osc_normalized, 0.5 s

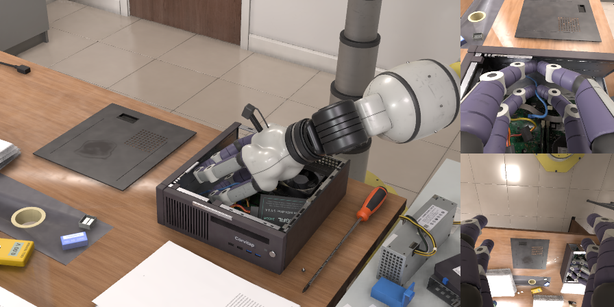R 548 -158 364, 0 0 -100, -17 99 0, 202, tips 29 -117 235, 29 116 235, -29 116 235, -29 -116 235. L 953 158 49, 14 -77 -62, -99 -17 -1, 0, tips 29 10 235, 29 -10 236, -29 -11 236, -29 9 235. Camera 1924 924 930, -67 -50 -55, -61 79 2

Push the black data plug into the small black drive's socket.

[0.001, 0.003, 0.000, 0.000, 0.000, 0.000, -1.00, 0.000, 0.000, 0.000, 0.000, 0.000, 0.000, 0.000, 0.000, 0.000, 0.000, 0.000, 0.000, 0.035, 0.141, 0.265, -0.003, -0.006, 0.136, 1.00, 0.000, 0.000, 0.000, 0.000, 0.000, 0.000, 0.000, 0.000, 0.000, 0.000, 0.000, 0.000]
